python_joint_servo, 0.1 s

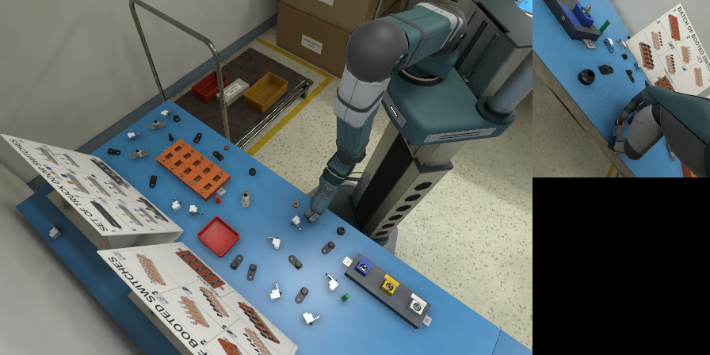R joints -36 65 133 -59 -15, 353 223 -4, 15 -8 -99, 66 75 4, 6, tips 17 30 106, 18 60 107, 6 43 74. Torso joints 857. Base. Camera 579 613 870, -10 -52 -85, -99 15 2
arm.servo_j([-0.636, 1.142, 2.327, -1.029, -0.262])
arm.gripper.move(0.006)
arm.move_thumb(0.017, 0.030, 0.106)
arm.move_index(0.018, 0.060, 0.107)
arm.move_middle(0.006, 0.043, 0.074)
torso.move(0.857)
base.move(0.000, 0.000, 0.000)

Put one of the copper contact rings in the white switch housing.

arm.servo_j([-0.635, 1.137, 2.332, -1.029, -0.263])
arm.gripper.move(0.004)
arm.move_thumb(0.017, 0.032, 0.105)
arm.move_index(0.019, 0.058, 0.106)
arm.move_middle(0.006, 0.043, 0.071)
base.move(0.000, 0.000, 0.001)
